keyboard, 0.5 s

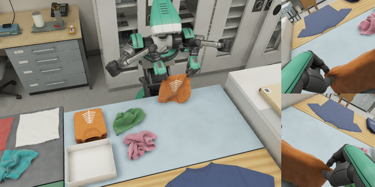R 157 1042 1170, 23 97 10, 23 4 -97, 0, tips 16 39 124, 16 57 125, 7 45 63, -11 42 56, -22 41 51. L 315 1042 1203, -25 97 -2, -23 -4 97, 0, tips 17 -41 123, 16 -56 125, 6 -45 63, -10 -43 56, -22 -42 51. Base. Camera 2077, 0 71 70, 100 1 0

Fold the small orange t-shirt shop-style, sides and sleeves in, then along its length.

R> d11 f24 s45 i3 j1 L> d10 f24 s45 i3 j1
